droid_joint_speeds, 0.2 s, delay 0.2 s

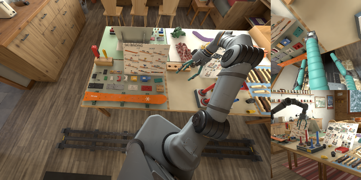R joints 12 -28 49 67 -12 93 -57, 576 151 208, -29 20 -94, 58 -74 -33, 112. Torso joints 816. Base. Camera -10 204 829, 35 25 -90, 58 -81 0

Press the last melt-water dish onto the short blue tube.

[-0.05, 0.15, 0.16, 0.09, 0.17, 0.07, 0.84, 0.12, 0.000, 0.000, 0.000, 0.00]
